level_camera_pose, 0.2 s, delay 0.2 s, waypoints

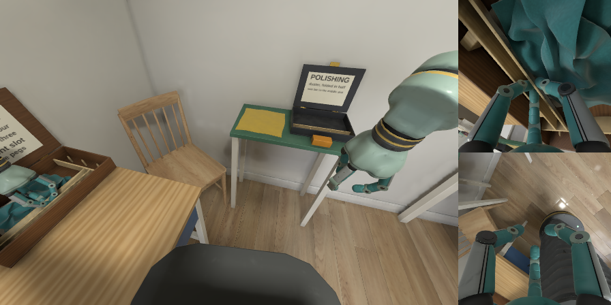R 274 326 253, 2 98 17, -11 17 -98, 40, tips 0 -28 147, 24 14 147, -24 14 147. L -617 516 314, 27 96 -8, -92 28 27, 5, tips 0 9 147, 2 -8 146, -12 -8 144. Base. Camera 551, 0 68 73, 100 0 0
R569581313502598517489517402040t500500500i500500500m500500500 L346629328527596492408528527005t500500500i500500500m500500500 B500500500

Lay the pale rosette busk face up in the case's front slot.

R569581313502598518489518402041t500499500i501501500m499500500 L346629328525596492408527527010t500498500i506500500m495498503
